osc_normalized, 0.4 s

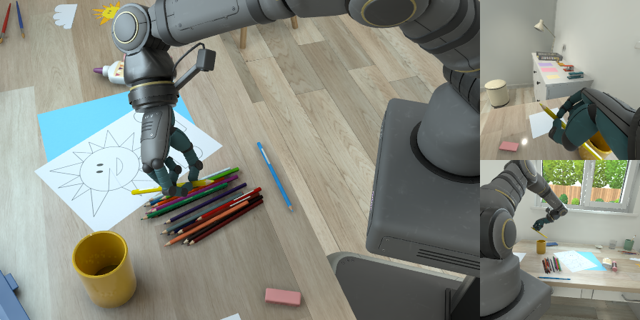R 421 248 214, -58 11 -80, 17 98 1, 0, tips 15 31 90, 16 46 91, 6 38 53. Camera 245 647 759, 18 -64 -75, -96 -26 0

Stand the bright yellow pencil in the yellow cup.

[0.120, 0.110, 0.176, 0.069, 0.181, -0.397, 1.00, 0.000, 0.000, 0.000, 0.000, 0.000, 0.000, 0.000, 0.000, 0.000]
